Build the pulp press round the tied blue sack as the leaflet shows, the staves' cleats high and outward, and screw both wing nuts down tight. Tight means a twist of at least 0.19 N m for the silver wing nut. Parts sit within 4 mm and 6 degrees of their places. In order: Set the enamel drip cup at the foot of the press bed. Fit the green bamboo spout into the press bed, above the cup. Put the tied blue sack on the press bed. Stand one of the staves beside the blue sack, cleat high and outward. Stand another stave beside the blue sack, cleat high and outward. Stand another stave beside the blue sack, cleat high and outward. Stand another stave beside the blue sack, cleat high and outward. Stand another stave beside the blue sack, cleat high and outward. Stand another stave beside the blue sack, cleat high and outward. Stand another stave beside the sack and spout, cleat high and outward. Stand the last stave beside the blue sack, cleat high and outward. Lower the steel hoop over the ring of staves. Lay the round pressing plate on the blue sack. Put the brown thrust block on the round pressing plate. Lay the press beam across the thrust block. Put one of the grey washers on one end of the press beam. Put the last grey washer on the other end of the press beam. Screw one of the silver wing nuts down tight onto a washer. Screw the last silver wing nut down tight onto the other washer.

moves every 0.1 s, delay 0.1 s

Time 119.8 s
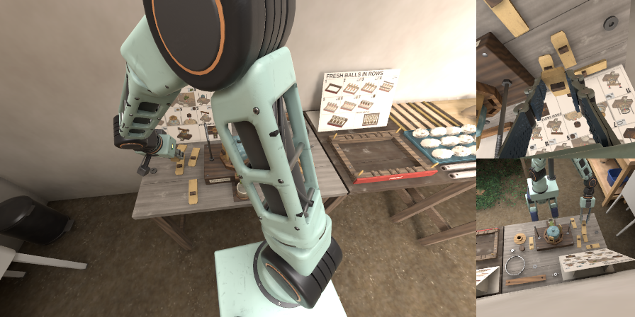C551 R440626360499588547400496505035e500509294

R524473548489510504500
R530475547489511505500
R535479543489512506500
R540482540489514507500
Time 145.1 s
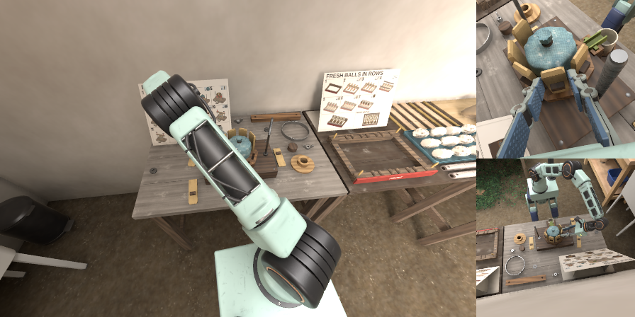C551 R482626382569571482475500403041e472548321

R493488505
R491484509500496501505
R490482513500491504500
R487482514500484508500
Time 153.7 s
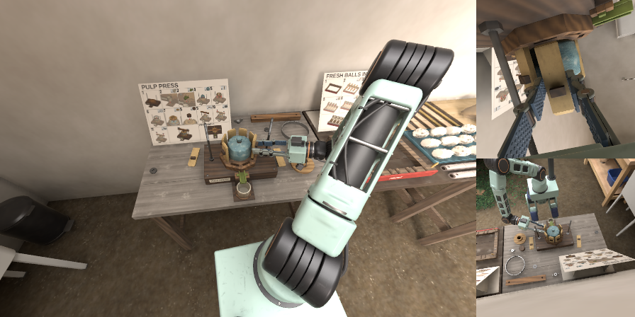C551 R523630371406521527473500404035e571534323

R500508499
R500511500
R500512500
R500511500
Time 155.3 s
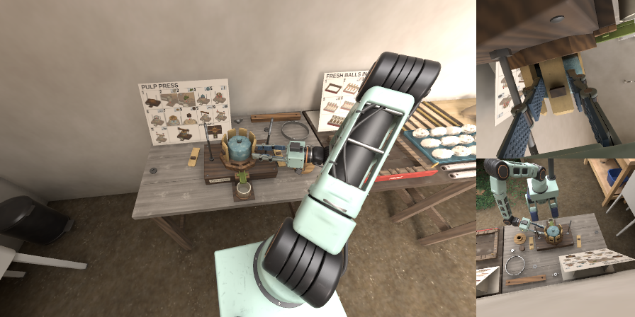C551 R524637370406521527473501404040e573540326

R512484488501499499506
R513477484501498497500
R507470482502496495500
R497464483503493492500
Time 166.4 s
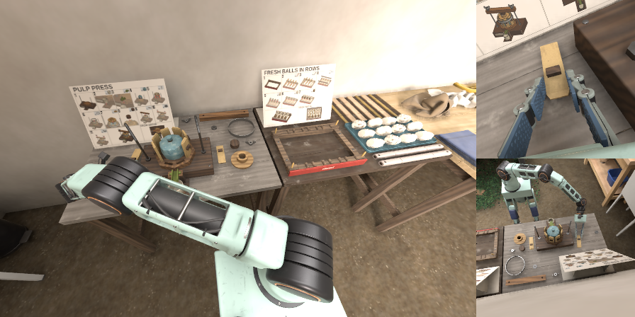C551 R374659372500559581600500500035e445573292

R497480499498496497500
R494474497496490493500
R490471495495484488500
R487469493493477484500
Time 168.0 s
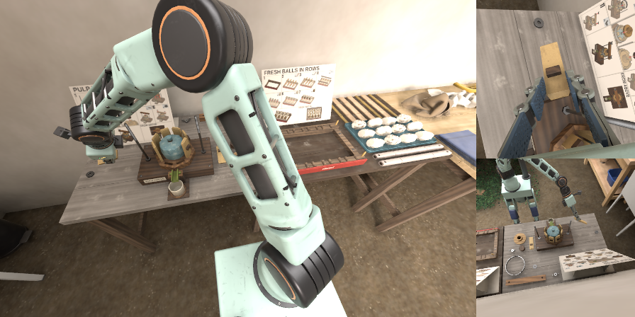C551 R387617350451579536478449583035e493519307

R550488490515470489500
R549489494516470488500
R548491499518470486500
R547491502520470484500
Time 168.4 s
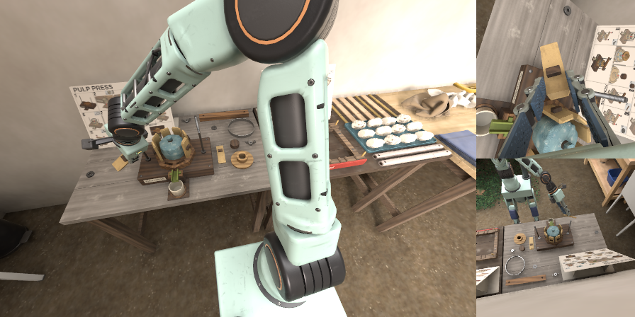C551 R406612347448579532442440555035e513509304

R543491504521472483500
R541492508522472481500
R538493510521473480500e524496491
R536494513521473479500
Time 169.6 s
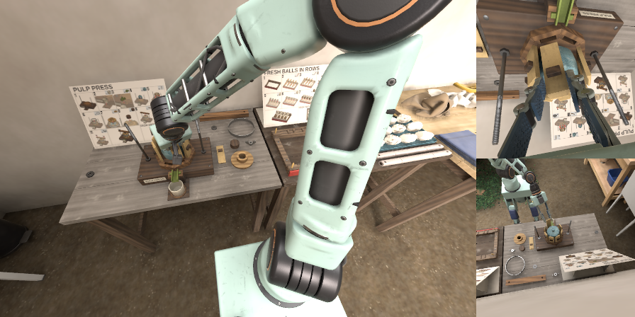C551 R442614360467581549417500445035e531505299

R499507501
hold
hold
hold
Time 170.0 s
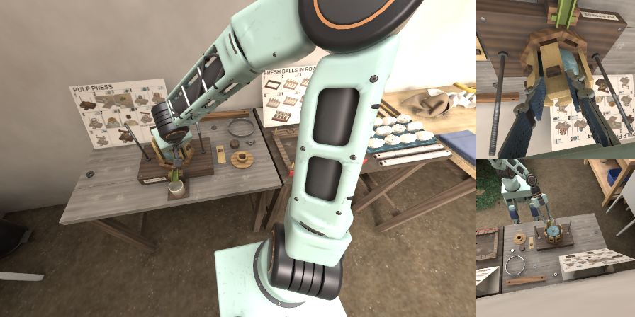C551 R441617360467581549417500445035e530507302

R501501500
R501502500
R500504500501501501500
R500506499
R500509499
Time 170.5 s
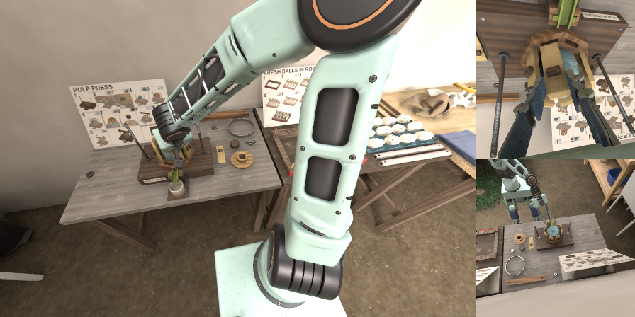C551 R441617360467581549416500445035e529507302

R501511500
R500512500
R500513500
R500510500
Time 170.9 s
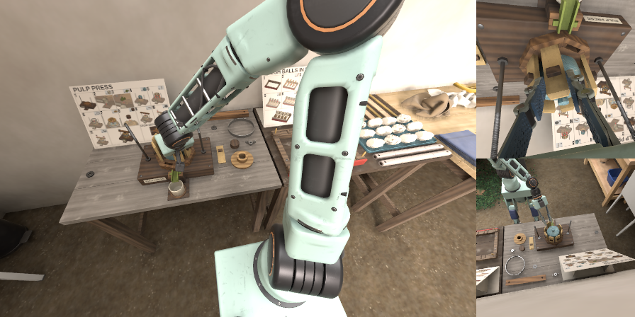C551 R441622360467580550416499446035e528508305

R500506500
hold
hold
R500501500500500499515
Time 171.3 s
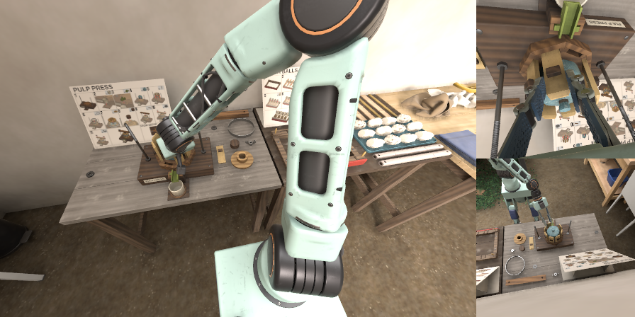C551 R441625360467580550416499446035e527510308

R500501500500500499506
hold
hold
R500499500
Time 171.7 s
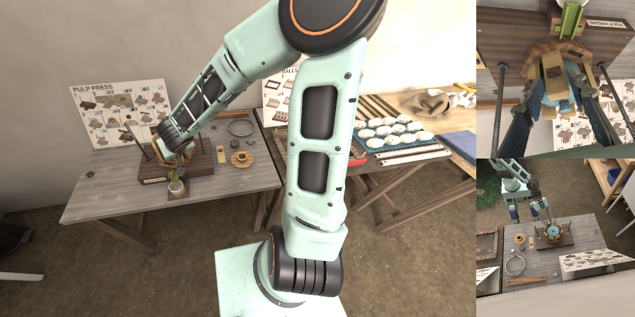C551 R441625360467580550416500446041e527510308

R501497499
R502495497
R503490495
R506485494500500500505e507490481
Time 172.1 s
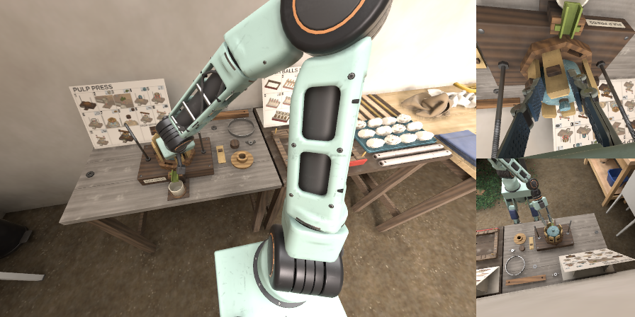C551 R442624360467580550416500446041e527509306

R513483494
R520486496501499500500
R530497502500499498500
R539510508498499495500
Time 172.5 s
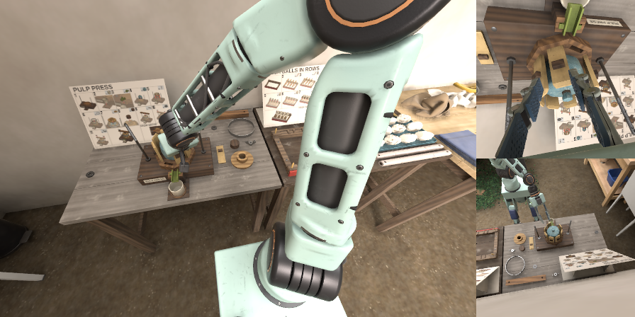C551 R446618357467580550416500445046e530503295

R546522517495500492500
R548528523493502489500
R549531528488504486500e530526552
R546531531484506484500e531536560
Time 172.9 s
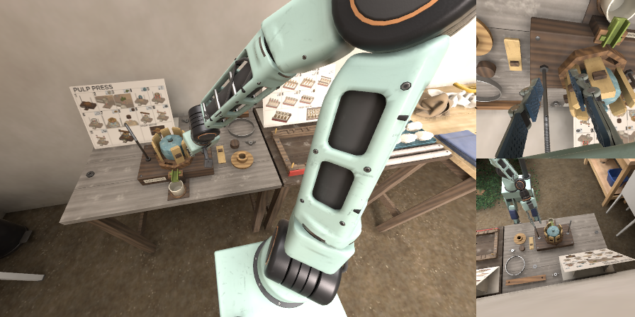C551 R466626364476586545417506445046e537505298

R539529534480509485500
R530528537477512487500
R515525537476516491500
R503523536475518495500
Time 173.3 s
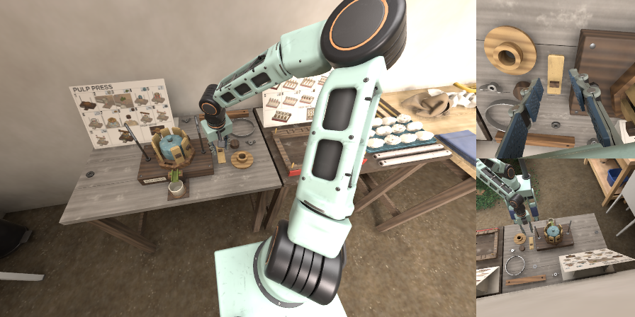C551 R483638379500598519412509454046e547524325

R493521530479517497500
R489519524483516499500
R489514515490511500500
R493510509496506500500
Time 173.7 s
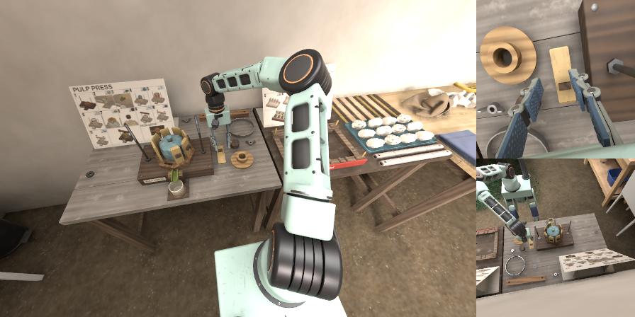C551 R482648391505599484403501476046e538549344

R496505504499503500500
hold
hold
R500500501
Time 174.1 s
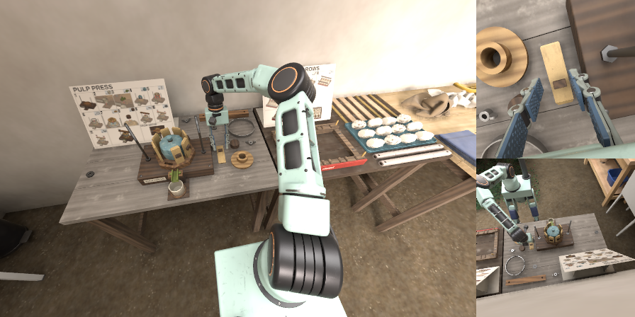C551 R480650394504598479402500482046e534554347

hold
R500501500500500500497
R500502499
R499504498501499500500
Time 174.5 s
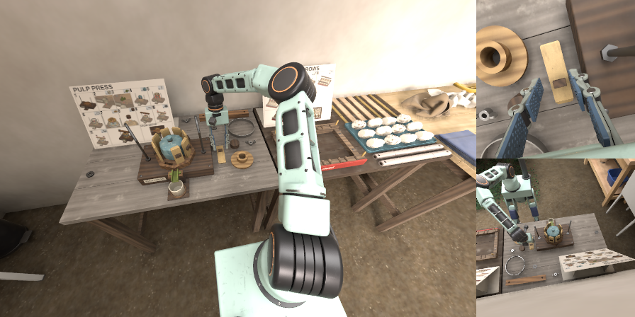C551 R480651394503598479402500482043e535554347

R498506498
R498509498
R499512499
R500513499
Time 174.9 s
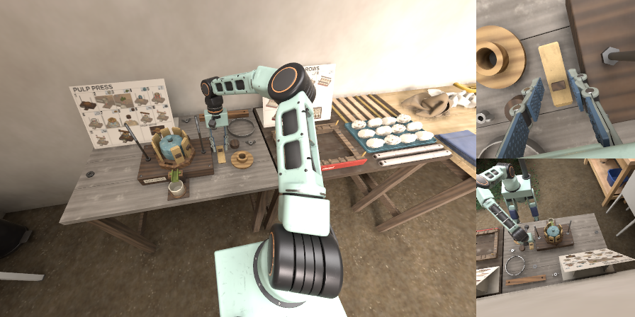C551 R480653393504598480402500481043e534555347

R500513499
R500512500
R500508500
R500504500
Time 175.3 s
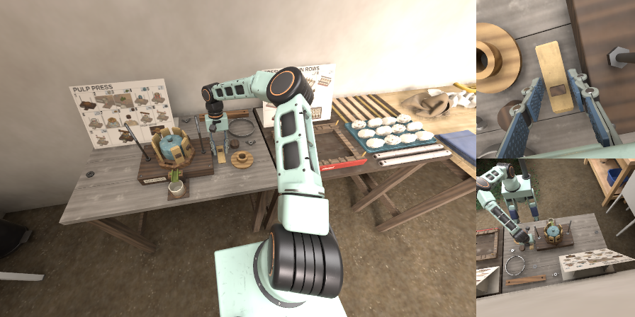C551 R479659393504598480402500481043e534557348

hold
hold
R500500500500500500484
hold
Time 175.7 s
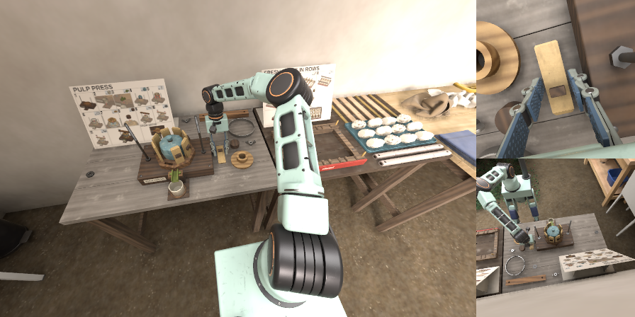C551 R479660393504598480402500481043e534558349

hold
hold
hold
hold
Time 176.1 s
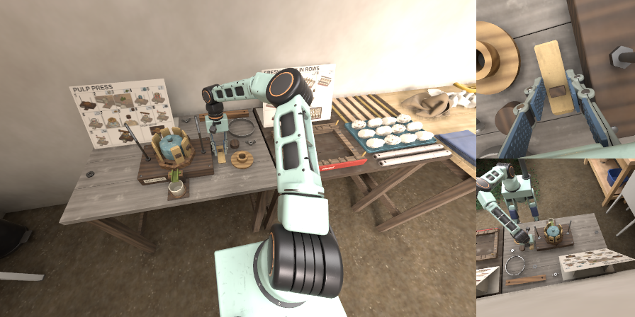C551 R479660393504598480402500481035e534558349

R500497500
R500492500
R501485499501500500500
R503479498503500500500
R506473494507502500500e515471486
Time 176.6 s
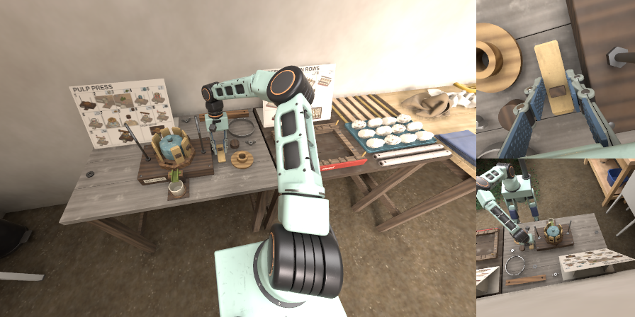C551 R480657393504598481402500481035e535555348

R508467488512503500500e520457476
R508465479518505499500
R506466472523507499500
R498468465525508499500
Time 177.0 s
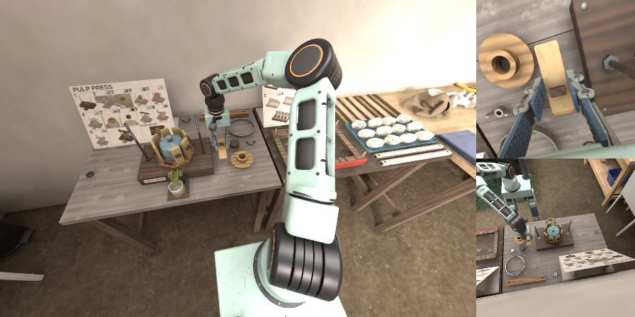C551 R482643387504600499401503486035e541537337

R489472461524508498500
R478476461522508498500
R469477461521509498500
R464479464519509498500e461486472
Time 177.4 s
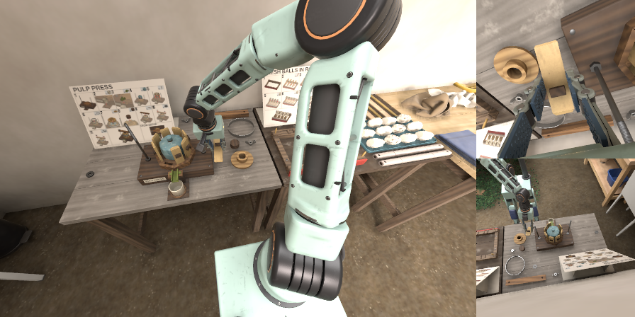C551 R479632374507595532400508498035e531511310

R459480467518508498500e464496487
R454482469519507499500e460505498
R453483472520506499500
R450484477522505499500
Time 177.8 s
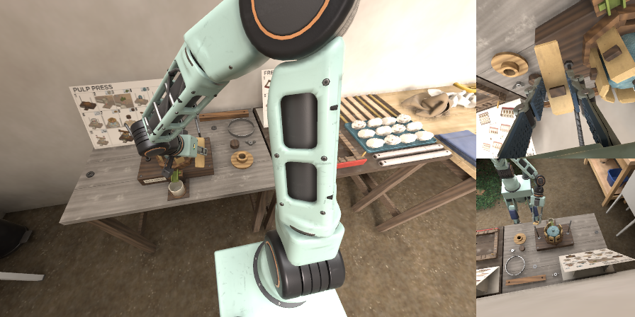C551 R463623358514581557401508512035e514508302

R450486483524503499500
R450490491527502498500
R452494499529500497500
R461503507526499497500
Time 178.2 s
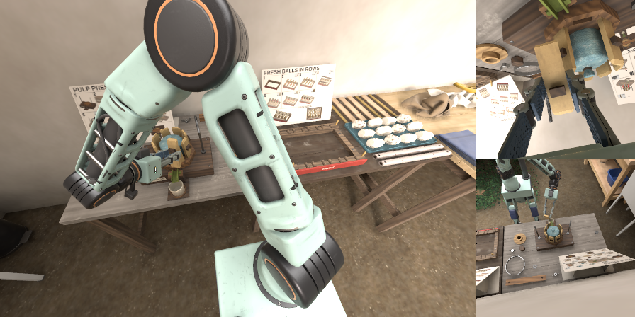C551 R441616349519557580402504521035e488519304

R472512513521498498500
R485520516515498498500
R494524516508499499500e480530508
R500523513e490522510
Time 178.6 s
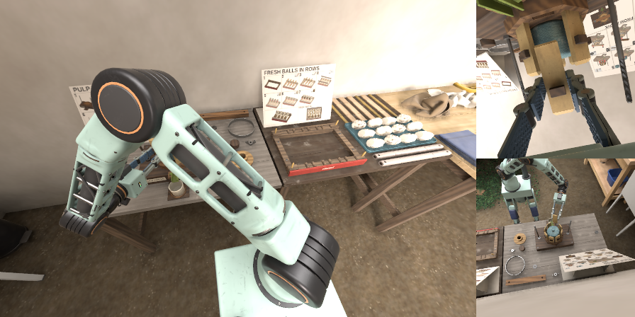C551 R426619352520524595402500521035e467537304

R502519510500500500500e495514508
R501513505
R501507502
R501503500
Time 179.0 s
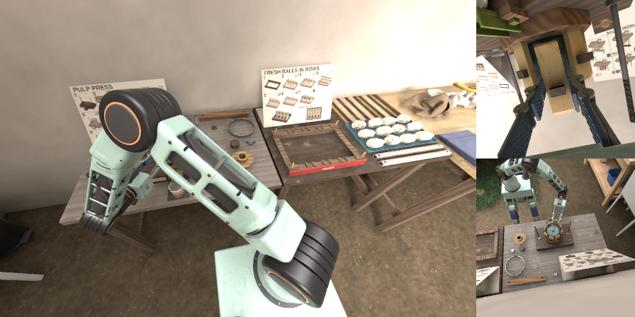C551 R425628356520521596402500520035e464544307

hold
hold
hold
R500501501
hold
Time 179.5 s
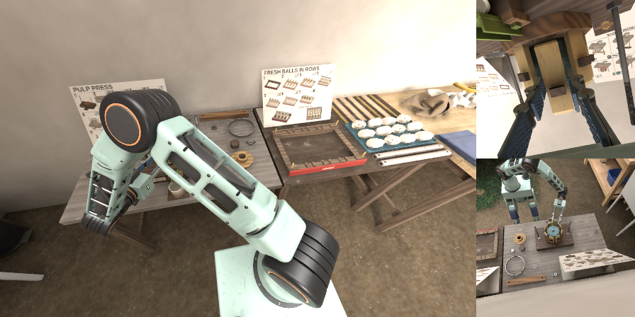C551 R426628356520522596402500520035e464544307

R500502501501501499500
R501504501
R500506500
R500506500
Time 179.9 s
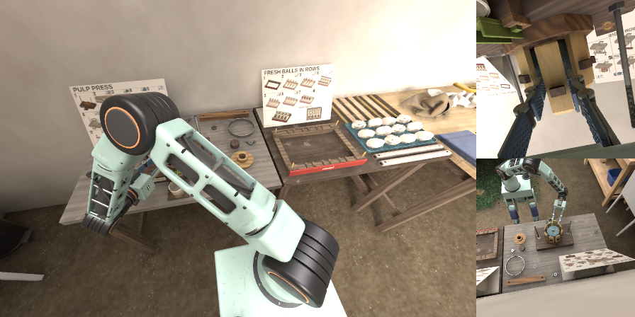C551 R426630357521520596402500521035e463546307

R500508500
R500511500
R500513501
R500512500
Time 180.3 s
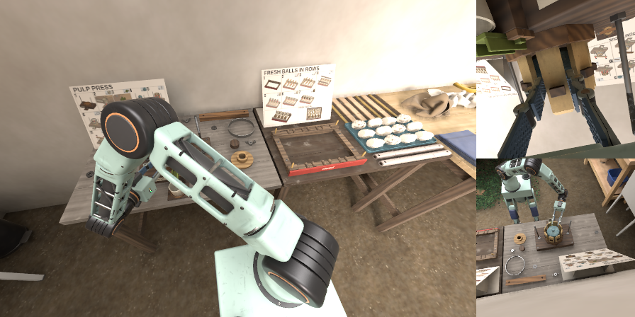C551 R426634357521521596402500521035e461548307

R501507500
R501505500
hold
hold
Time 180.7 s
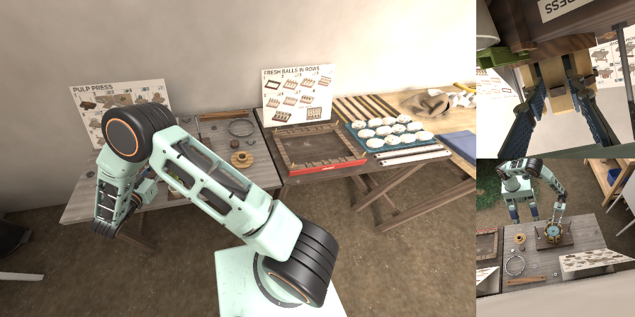C551 R426636357521520596402500521035e460551307

R500501501499500500514
R500501501499500500505
hold
hold
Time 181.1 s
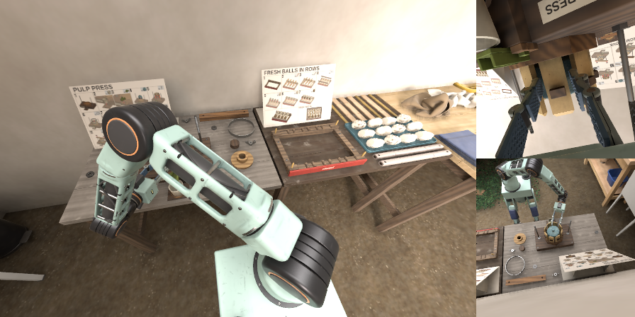C551 R426637357521521596402500521045e460551307

hold
hold
R500500498
R499498496
R499494492
